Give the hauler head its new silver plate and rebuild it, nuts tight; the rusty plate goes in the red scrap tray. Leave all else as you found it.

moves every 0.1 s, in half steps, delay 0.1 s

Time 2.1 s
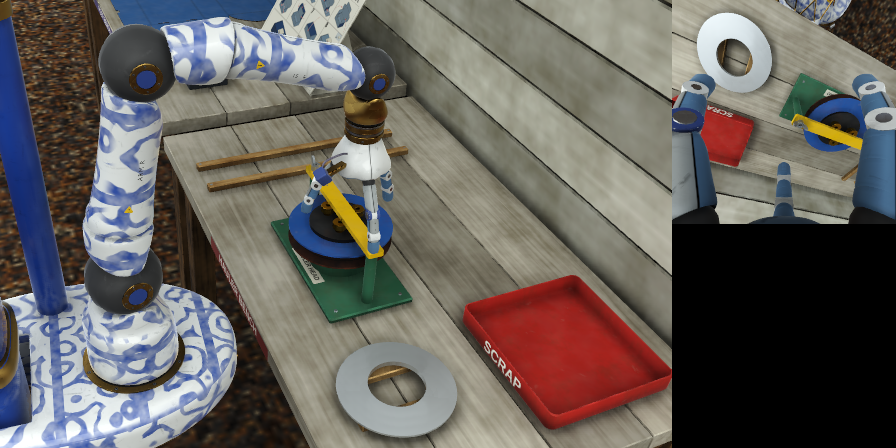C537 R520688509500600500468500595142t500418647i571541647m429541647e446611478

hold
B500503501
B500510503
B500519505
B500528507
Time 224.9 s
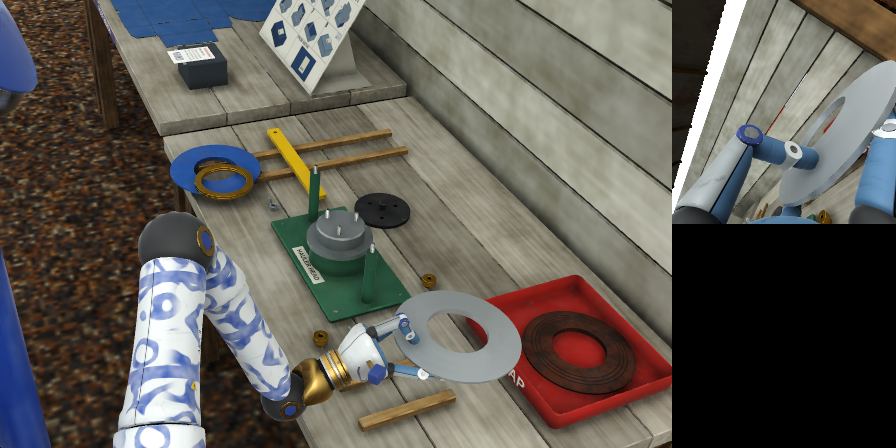C537 R552710470587464534534593513122t500525608i567561642m431560641e462660448

R554464428503510493500
R552462429504510491500
R550464433504510491500e530506502
R541470444503510493500e526508501
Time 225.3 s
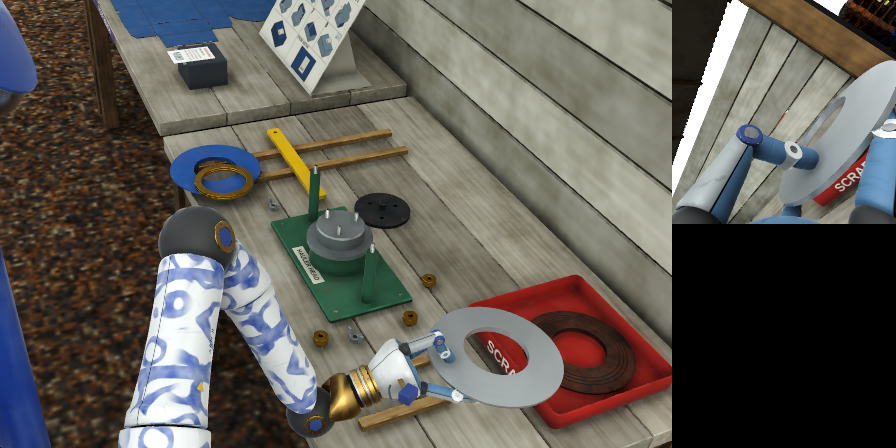C537 R562704457588463529535593511123t500525608i567561642m431561641e467657447

R530476459
R514484478502504495500
hold
R500492500
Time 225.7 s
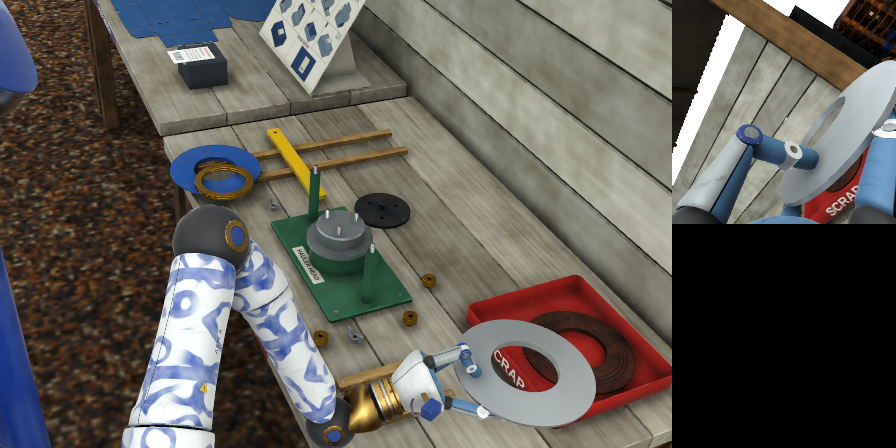C537 R569701448590463524536593509123t500525608i567561642m431560641e471656446

hold
R501492498502500490500
R501492498503500488500
B500501500
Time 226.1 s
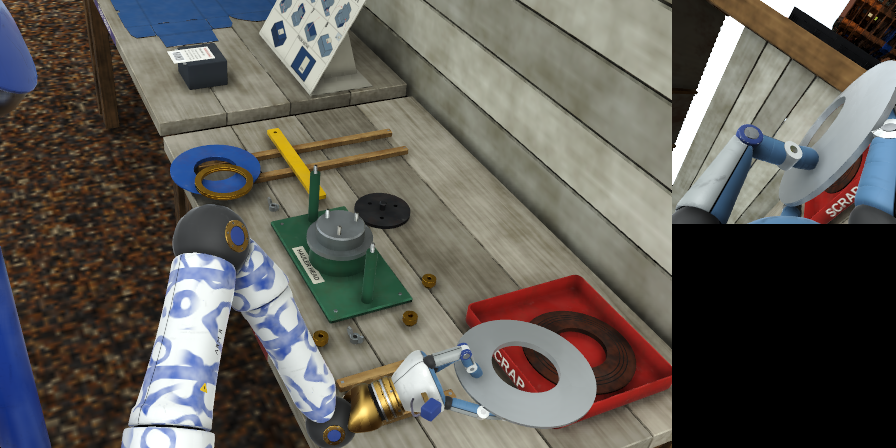C537 R569701448589462524537593509123t500525608i567561642m431560641e471656447

B500504500
R500492500503500493500 B499507500
B498511500
B498515500
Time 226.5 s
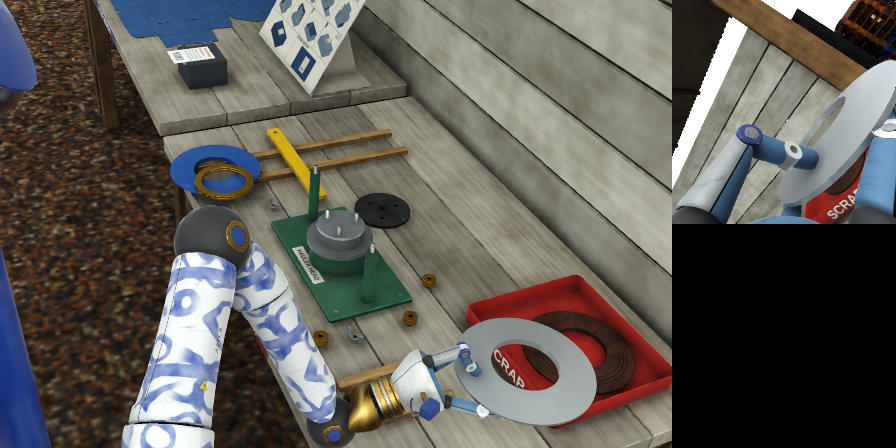C537 R568701450589461524538592510123t500525608i567561642m431560641e470657450

R498490499501500492500 B498520500
B497523500
B496526500
B496529500
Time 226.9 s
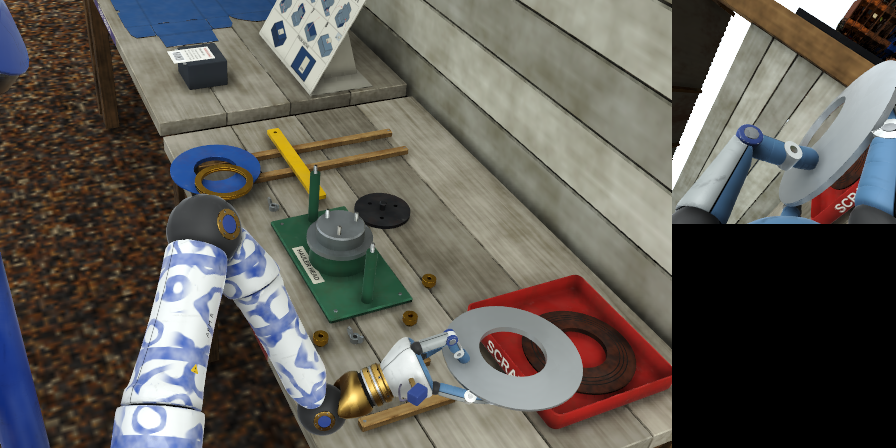C537 R564701456589460524539592510123t500525608i567561642m431560641e467658455

B496533499
B495536499
B495539500
B494541500
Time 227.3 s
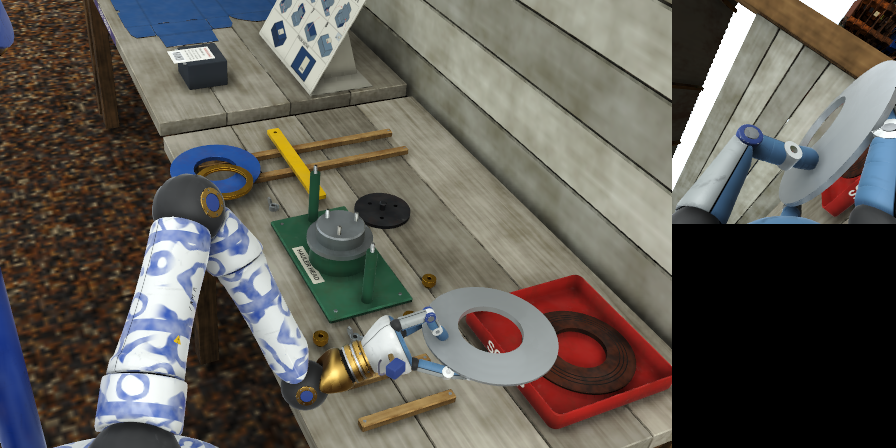C537 R557701467589460524539592510123t500525608i567561642m431560641e460658467

B494543500
B494545500
B494547500
B494549499
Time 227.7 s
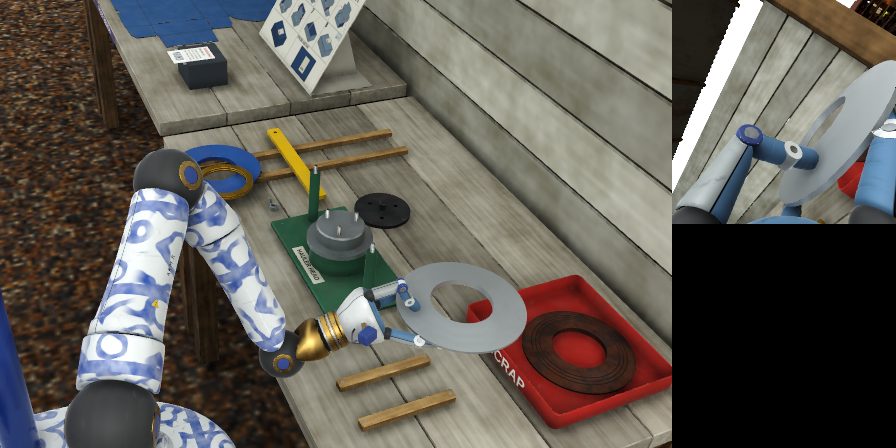C537 R548701483589460524539592510122t500525608i567561642m431560641e450658483

R500492500 B493549499
B493550500
B493550500
B494551500
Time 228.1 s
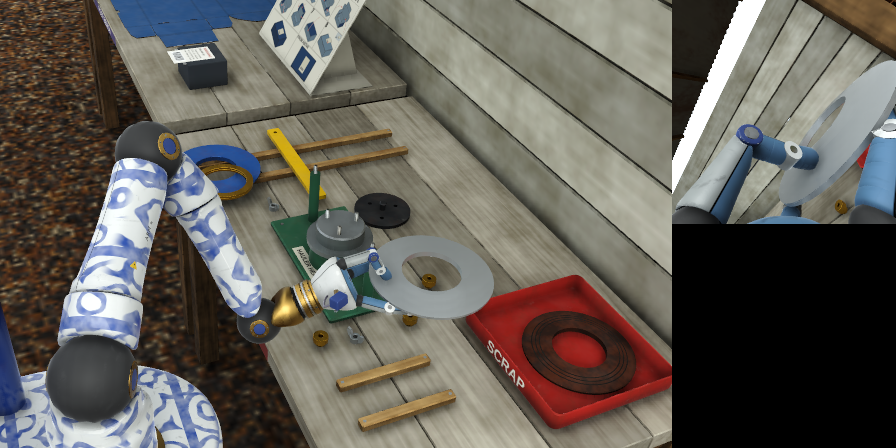C537 R537701501589460524539592510123t500525608i567561642m431561641e439658501

B494550500
B493550500
B493549499
B494547499
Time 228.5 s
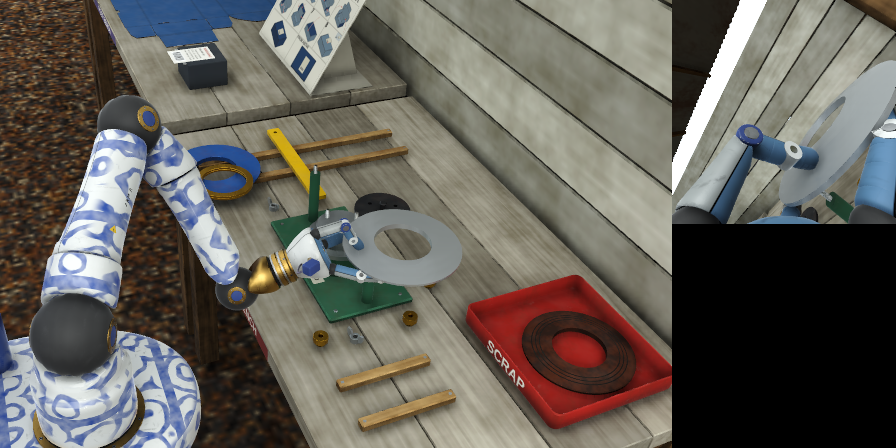C537 R526701520589460524539592510123t500525608i567561642m431560641e428658519

B494546500
R501492498 B494544500
B494542500
B495540500
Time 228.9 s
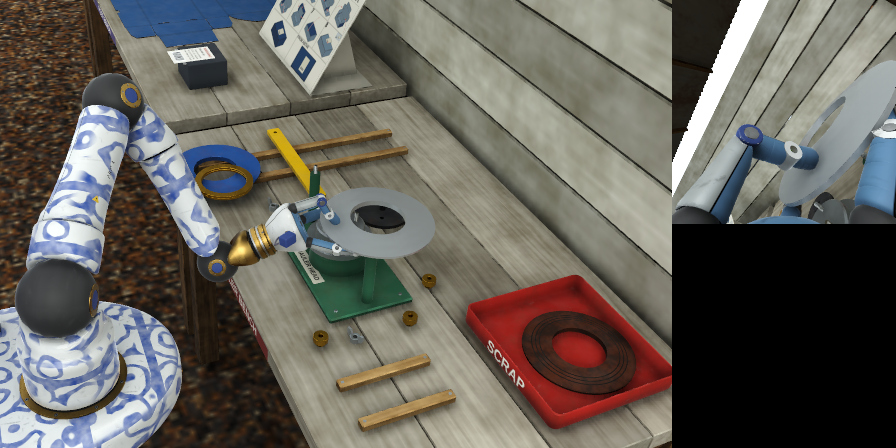C537 R516701536589460524539592510123t500525608i567561642m431560641e418658536

B495537500
B496534500
B496531499
B496528499
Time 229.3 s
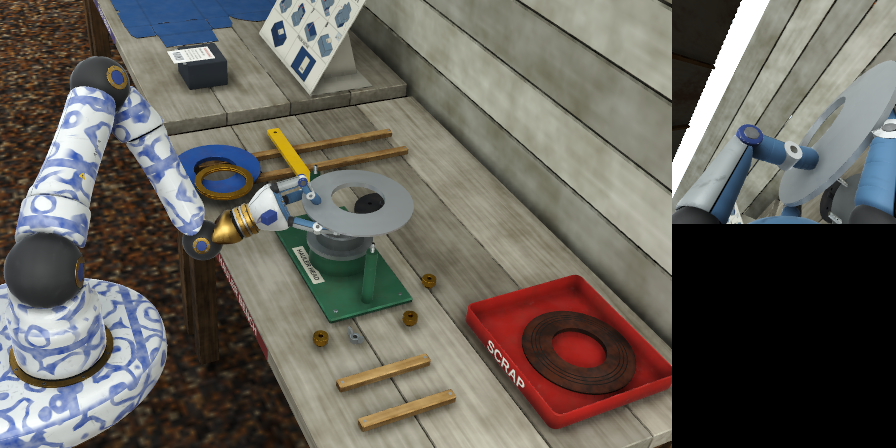C537 R507701552589460524539592510123t500525608i567561642m431560641e409658553

B496525500
B497521500
B498517500
B499513500
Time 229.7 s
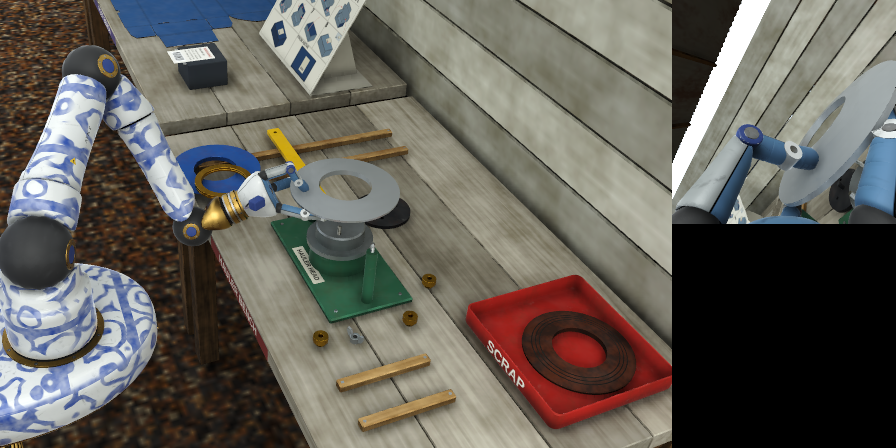C537 R502701559589460524539592510123t500525608i567561642m431560641e404658559

B499510500
hold
B500502500
hold
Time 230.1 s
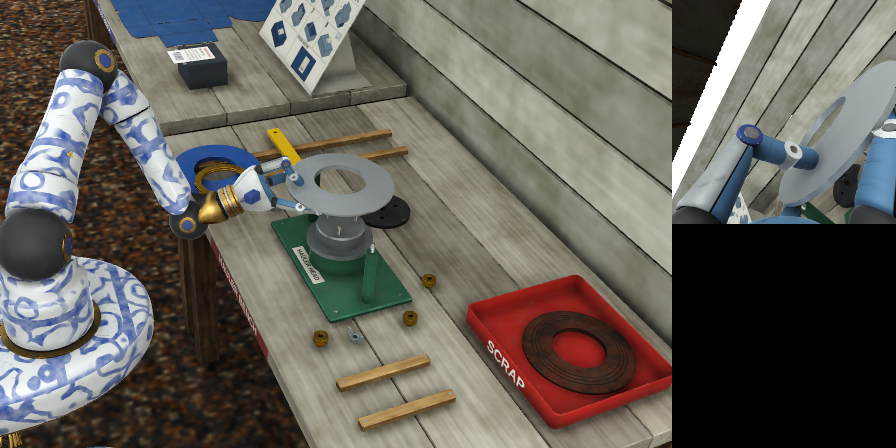C537 R500701563589460524539592510123t500525608i567561642m431560641e402658563

hold
hold
hold
R504534500500500500500
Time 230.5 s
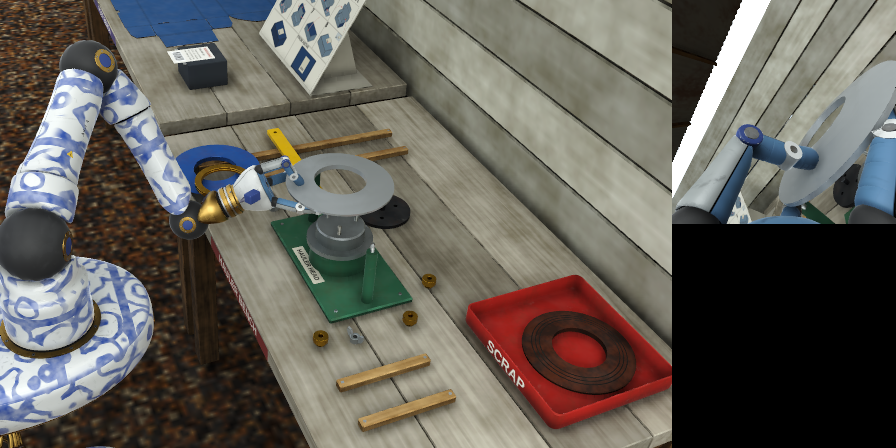C537 R500701563589460524539592510123t500525608i567561642m431560641e402658563

R508572501499498508500
R508580501498498510500
R504560500498500504500
R501538498501500498500
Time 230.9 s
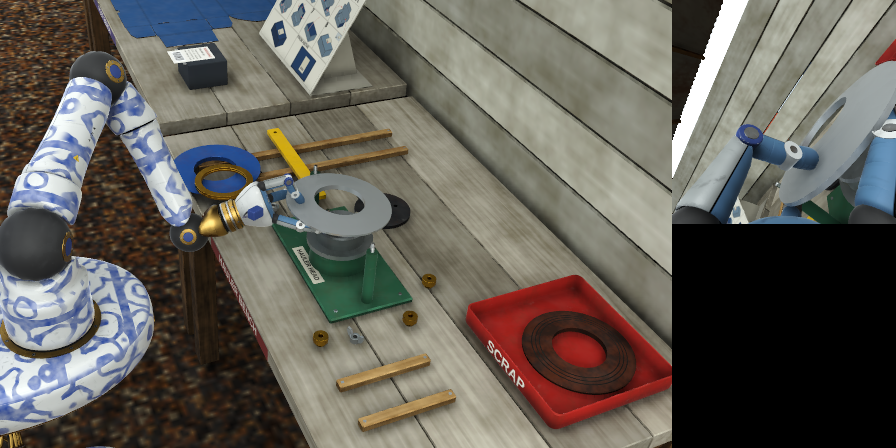C537 R501715564591468525531595508123t500525607i567561642m431561641e406667567

R503524499
R500514500
R498514499
R497514501
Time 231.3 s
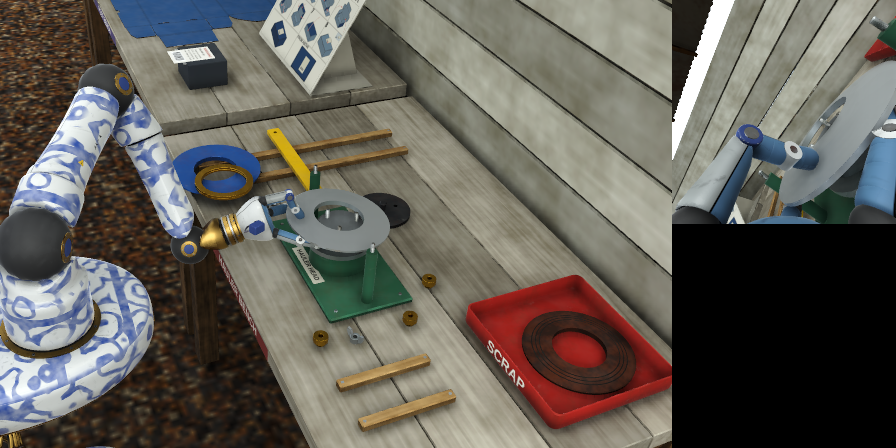C537 R502722563592469525530595508123t500525607i568561641m431561641e407671568

R498514499
R500516500500500496500
R502516501501500498500
R505516502500500500500
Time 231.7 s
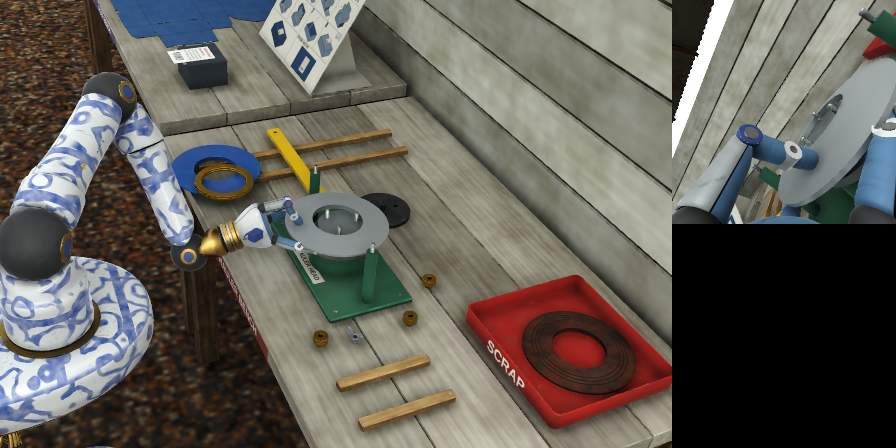C537 R501726564591468525531595508119t500525607i567558643m431557643e409677569

R510518502499500502500
R514518504498500504500
R517514505499500506500
R508514501499500506500
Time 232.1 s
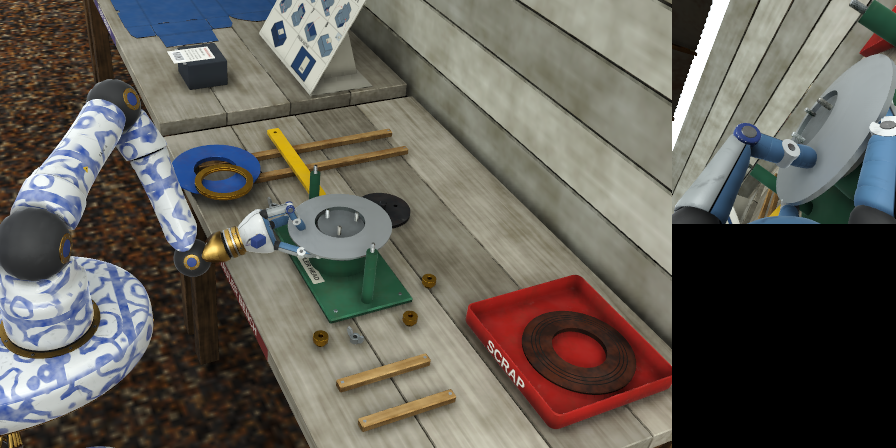C537 R503730564592469525530595508116t500524609i567555644m431555644e410679569

R504510500499500502500
R503516499498500504500
R501516498498500505500
R500510500
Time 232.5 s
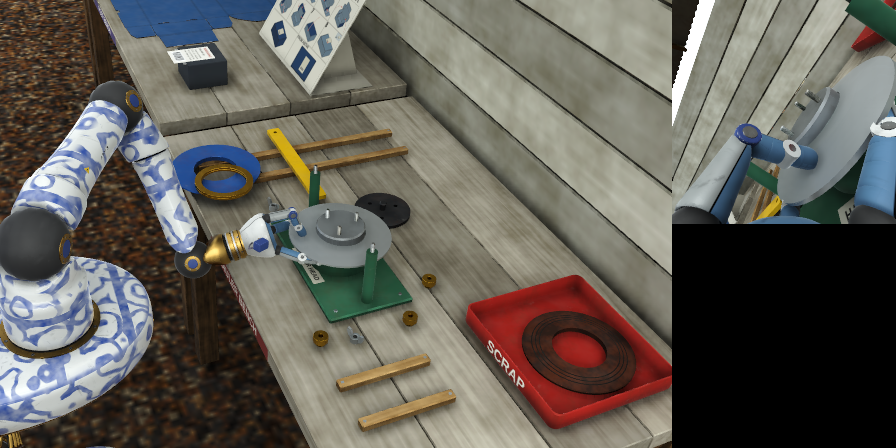C537 R504734564593473526526596507117t500524608i567556644m431556643e411680569

R500504500
hold
hold
R500506500498500510500t500506490i497495503m503495503
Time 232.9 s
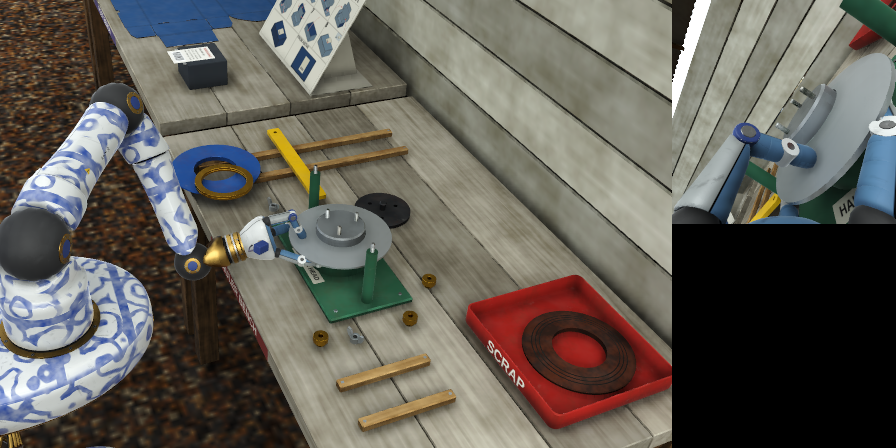C537 R503735564593474526525597506115t500523608i566554644m432554644e411681570

Rt500500499i500501500m500501500
Rt500499500i501500500m499500500
R500504500m500499500
R500508500499500508500t500499499i500499500
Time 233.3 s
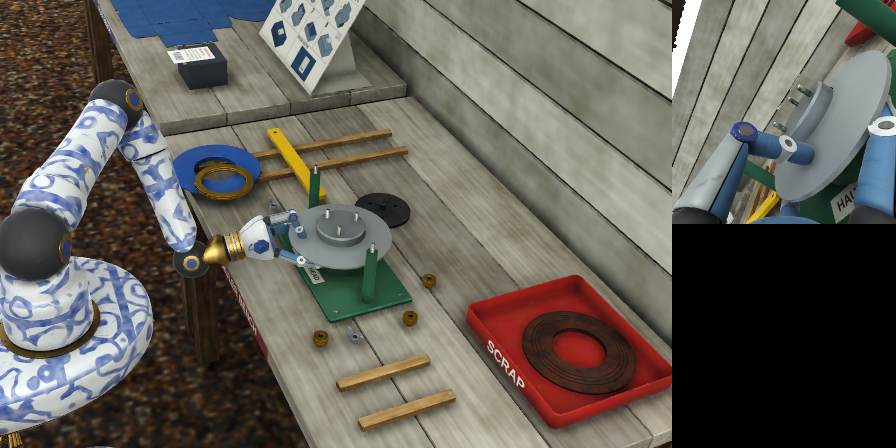C537 R503736564594478526521598505114t500521611i567555644m431555644e411679569

R500514500497500512500t500497502i500499500
R496518498496500514500t500471523i502493501m498493501
R495518498496500514500t500442532i503491502m498491502
Rt500427525i503491501m498491502
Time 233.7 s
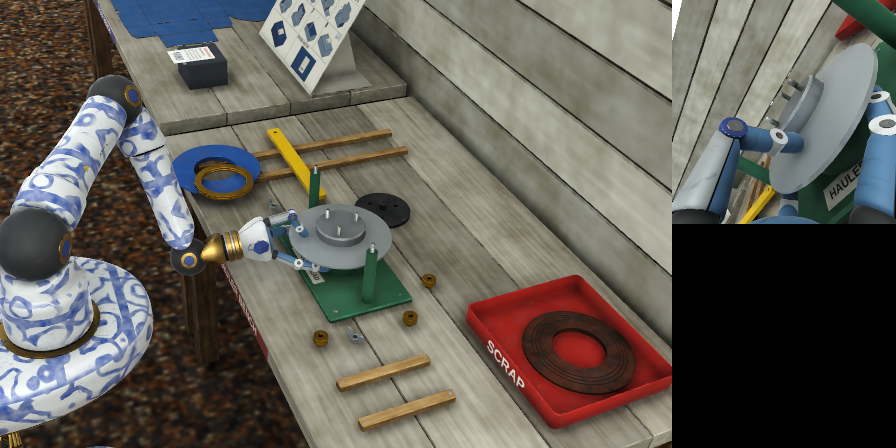C537 R503739564596487527512599503102t500492635i568549645m430548645e411676569

R498502499t500443511i502493501m499494501
Rt500459503m499496501
Rt500475502
Rt500487501
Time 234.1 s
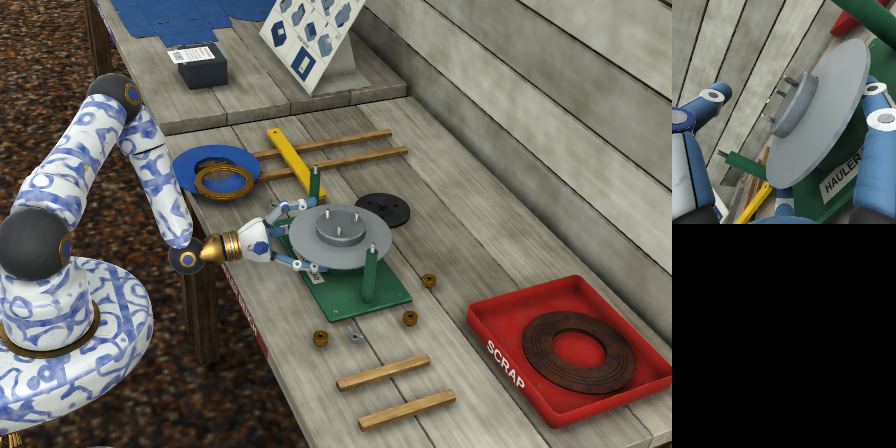C537 R503740564596488527511599503141t500429647i570542646m429542646e411675568

Rt500493499i501499500m500499500
R501498498
R503498499
hold
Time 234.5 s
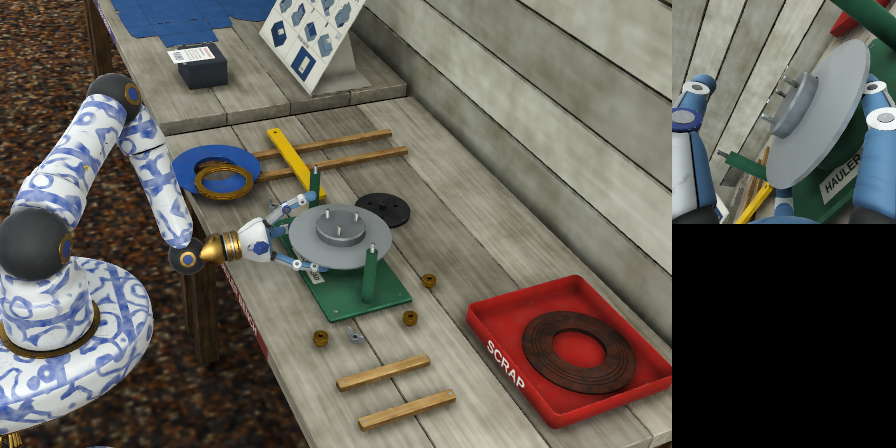C537 R503740564596488527511599503142t500419647i571541646m429541646e411675568

hold
hold
R457498488499500502500
R416494478
R395482475502502505500
